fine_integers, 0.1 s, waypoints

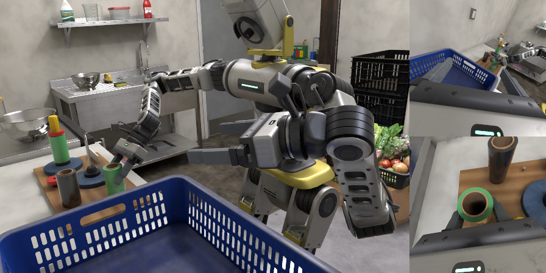R 493 -206 85, 72 15 -67, 20 -98 0, 56. L 440 308 334, 51 -84 -16, -85 -53 5, 110. Base. Camera 709 745 522, -48 -82 -33, -85 52 -6
49293,-20551,8459,-27888,-2873,-12313,5637,43959,30790,33428,17629,-9331,14527,11000,0,0,0

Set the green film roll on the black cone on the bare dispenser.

49293,-20551,9959,-27835,-2947,-12314,5238,44003,30872,33397,17629,-9331,14527,11000,50,5,3
